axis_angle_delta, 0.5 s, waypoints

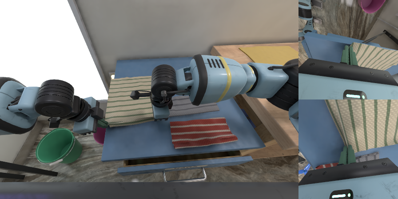R 452 -30 143, 5 5 -100, 99 12 6, 2. L 411 177 150, 14 -23 -96, 99 13 11, 1. Base. Head 0 52. Camera 207 0 571, 62 0 -79, 0 -100 0

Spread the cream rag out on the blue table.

right position: -5.6 -0.9 -0.1; rotation: -0.46 0.48 0.75 0.7; gripper: 0.3
left position: -5.2 -0.7 -0.1; rotation: 0.41 0.86 0.32 3.7; gripper: 0.0
base: 0.0 0.0 0.0
